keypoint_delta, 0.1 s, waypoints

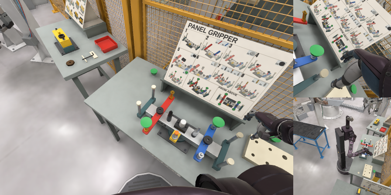R 400 497 206, 0 100 0, 17 0 99, 65, tips 12 0 105, 20 78 105, 5 78 105, -8 34 55, -18 33 50. Base. Head -8 55. Camera 690, 0 82 57, 100 0 0

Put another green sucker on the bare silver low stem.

R539511489477500502521500497t500500500i500501500m500500500r500500500l500500500 B500500500 E501500
